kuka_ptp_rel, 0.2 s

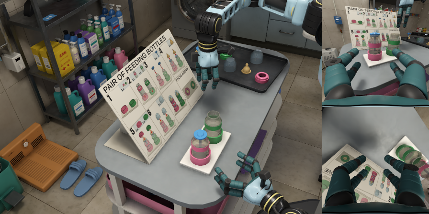R joints 94 70 -92 118 92 -90 -43, 419 -279 155, 1 1 -100, 0 100 1, 39, tips 19 -28 131, 19 27 131, -19 27 131, -19 -27 131. L joints 9 50 -48 107 -11 23 138, 436 44 79, 46 -89 0, -89 -46 0, 72, tips 19 44 131, 19 -44 131, -19 -44 131, -19 44 131. Torso joints 746. Base. Camera 680 619 832, -8 -76 -64, -98 16 -7

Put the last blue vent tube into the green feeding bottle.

R: PTP_REL {A1 -1.41, A2 8.65, A3 0.52, A4 -0.16, A5 -0.97, A6 0.33, A7 -8.79}
L: GRIP(72.5)
